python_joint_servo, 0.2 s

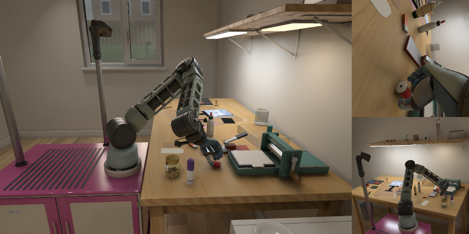R joints 155 -52 88 135 -86 -95 -2, 680 -293 31, 43 -29 -85, 49 87 -6, 44, tips 13 11 105, 18 68 105, 3 68 105, -11 68 102, -24 70 92. Camera 487 -1070 469, 5 95 -30, 100 -5 0
arm.servo_j([2.701, -0.911, 1.540, 2.350, -1.504, -1.665, -0.026])
arm.gripper.move(0.044)
arm.move_thumb(0.013, 0.011, 0.105)
arm.move_index(0.018, 0.068, 0.105)
arm.move_middle(0.003, 0.068, 0.105)
arm.move_ring(-0.011, 0.068, 0.102)
arm.move_little(-0.024, 0.070, 0.092)

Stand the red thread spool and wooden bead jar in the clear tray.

arm.servo_j([2.721, -0.924, 1.571, 2.347, -1.483, -1.664, -0.043])
arm.move_little(-0.024, 0.070, 0.091)
